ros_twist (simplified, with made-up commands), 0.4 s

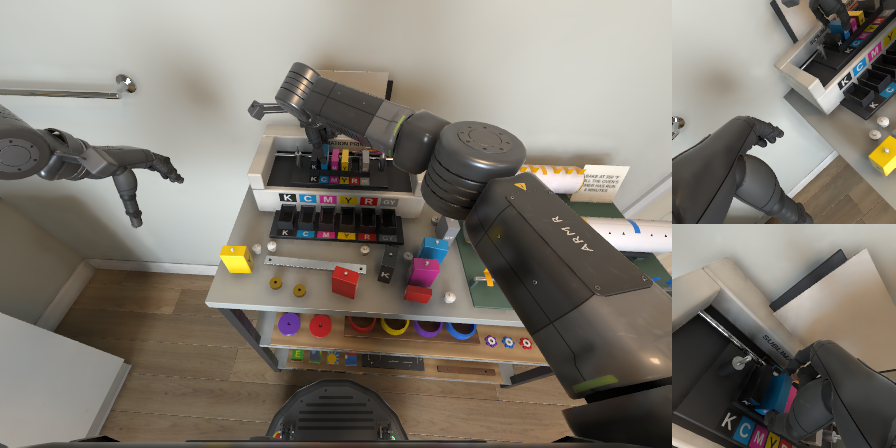R 646 31 146, -2 -20 -98, 100 -8 -1, 29, tips 15 16 124, 16 76 125, 6 45 63, -10 43 56, -22 42 51. L 438 342 192, 0 0 -100, -97 25 0, 96, tips 15 12 123, 21 -106 124, 4 -106 125, -13 -107 122, -28 -104 102. Base. Head 0 50. Camera 81 3 563, 62 0 -78, 0 -100 0

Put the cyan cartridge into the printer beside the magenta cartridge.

right_twist: {linear: {x: -0.001, y: 0.002, z: -0.023}, angular: {x: 0.00, y: 0.00, z: 0.00}}
right_gripper: {position: 0.013}
right_thumb: {thumb_x: 0.000, thumb_y: 0.000, thumb_z: 0.000}
right_index: {index_x: 0.000, index_y: 0.000, index_z: 0.000}
right_middle: {middle_x: 0.000, middle_y: 0.000, middle_z: 0.000}
right_ring: {ring_x: 0.000, ring_y: 0.000, ring_z: 0.000}
right_little: {little_x: 0.000, little_y: 0.000, little_z: 0.000}
left_twist: {linear: {x: -0.001, y: 0.000, z: 0.000}, angular: {x: 0.00, y: 0.00, z: 0.00}}
left_gripper: {position: 0.096}
left_thumb: {thumb_x: 0.000, thumb_y: 0.000, thumb_z: 0.000}
left_index: {index_x: 0.000, index_y: 0.000, index_z: 0.000}
left_middle: {middle_x: 0.000, middle_y: 0.000, middle_z: 0.000}
left_ring: {ring_x: 0.000, ring_y: 0.000, ring_z: 0.000}
left_little: {little_x: 0.000, little_y: 0.000, little_z: 0.000}
cmd_vel: {linear: {x: 0.000, y: 0.000}, angular: {z: 0.000}}
head: {pan: 0.00, tilt: 0.00}
